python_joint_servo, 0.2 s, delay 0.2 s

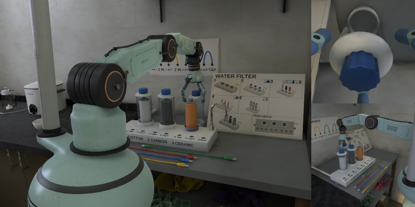R joints -17 70 27 -3 78 -58, 682 204 146, 2 -2 -100, 25 97 -2, 94, tips 0 -55 146, 48 28 147, -48 28 147. Torso joints 318. Base. Camera -372 -605 495, 66 70 -27, 71 -70 -6
arm.servo_j([-0.298, 1.227, 0.480, -0.047, 1.355, -1.016])
arm.gripper.move(0.094)
arm.move_thumb(0.000, -0.055, 0.146)
arm.move_index(0.048, 0.028, 0.147)
arm.move_middle(-0.048, 0.028, 0.147)
torso.move(0.318)
base.move(0.000, 0.000, 0.000)

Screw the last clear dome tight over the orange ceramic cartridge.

arm.servo_j([-0.298, 1.224, 0.483, -0.047, 1.353, -1.016])
arm.gripper.move(0.071)
arm.move_thumb(0.000, -0.043, 0.146)
arm.move_index(0.038, 0.022, 0.147)
arm.move_middle(-0.038, 0.022, 0.147)
